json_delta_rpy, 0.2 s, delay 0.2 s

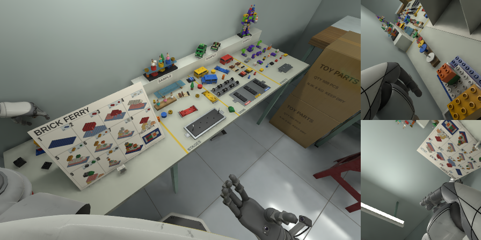R 228 -132 334, 12 28 95, 43 85 -31, 104, tips 9 -10 133, 25 112 135, 7 113 135, -11 113 131. L 439 758 105, 20 20 -96, -68 73 1, 37, tips 13 -14 134, 16 -87 136, 6 -47 80, -11 -43 71. Base. Camera 125 18 701, 59 11 -80, 19 -98 0

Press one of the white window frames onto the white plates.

{"left": {"position": {"x": -3.5, "y": 5.4, "z": -19.5}, "rotation": {"roll": 0.9, "pitch": -1.8, "yaw": -7.0}, "grip": 0.36}}
